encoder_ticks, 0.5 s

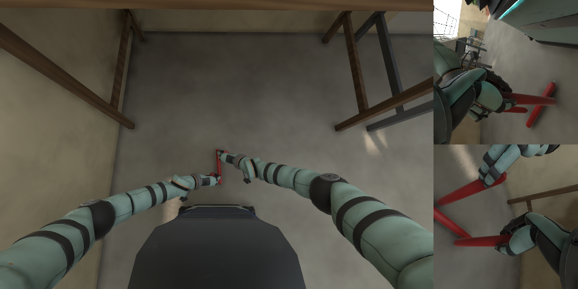R joints 55 18 -86 43 -97 -17 120, 471 -43 188, 45 0 -89, 16 98 8, 17, tips 12 25 104, 18 54 105, 4 55 105. L joints 42 20 -71 54 -21 8 6, 365 21 183, 35 -13 -93, 9 99 -10, 14, tips 13 -25 104, 17 -50 105, 4 -53 105. Torso joints 5. Base. Head 0 46. Camera 325 0 1014, 23 0 -97, 0 -100 0
2673,2257,1072,2541,948,1853,3410,17,12,25,104,18,54,105,4,55,105,2522,2276,1242,2661,1808,2135,2112,14,13,-25,104,17,-50,105,4,-53,105,5,0,0,2048,2049,2569

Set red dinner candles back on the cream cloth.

2695,2334,952,2626,868,1771,3600,2,14,39,100,17,45,102,4,49,102,2496,2301,1294,2662,1798,2228,2070,0,13,-43,98,17,-43,103,4,-41,100,5,0,0,2048,2048,2569
